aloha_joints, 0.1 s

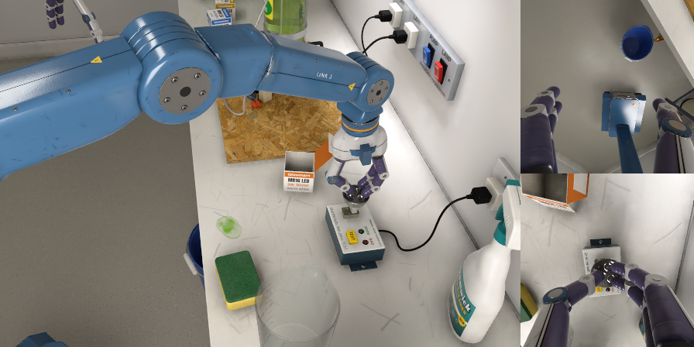R joints 104 26 39 -7 -57 24, 674 -490 110, 9 -5 -99, 70 -71 10, 9, tips 0 -12 143, 12 14 147, -12 13 146. L joints 126 0 67 0 -58 90, 656 227 210, 0 0 -100, 0 -100 0, 126, tips 0 75 145, 12 -74 147, -12 -74 147. Torso joints 766. Camera 44 -731 764, 59 43 -69, 59 -81 0
[2.201, 0.000, 1.171, 0.000, -1.015, 1.570, 1.00, 0.000, 0.075, 0.145, 0.012, -0.074, 0.147, -0.012, -0.074, 0.147, 1.807, 0.448, 0.677, -0.122, -0.992, 0.412, 0.07, 0.000, -0.012, 0.143, 0.012, 0.014, 0.147, -0.012, 0.013, 0.146, 0.766]

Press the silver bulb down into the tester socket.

[2.200, 0.000, 1.170, 0.000, -1.014, 1.570, 1.00, 0.000, 0.075, 0.145, 0.012, -0.074, 0.147, -0.012, -0.074, 0.147, 1.731, 0.442, 0.595, -0.083, -1.006, 0.392, 0.10, 0.000, -0.016, 0.146, 0.012, 0.014, 0.147, -0.012, 0.014, 0.146, 0.765]
